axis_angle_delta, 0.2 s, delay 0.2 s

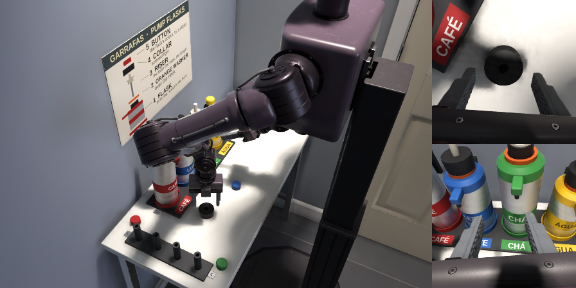R 347 -87 217, 86 15 -48, 17 -99 0, 50. L 321 119 62, 0 0 -100, -87 -49 0, 69. Base. Camera -117 863 1111, 35 -65 -67, -88 -47 0

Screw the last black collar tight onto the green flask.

right position: 0.0 0.0 0.0; rotation: 0.96 -0.25 -0.11 0.1
left position: 0.0 0.1 -0.3; rotation: -0.40 -0.32 0.86 0.3
base: 0.0 0.0 0.0
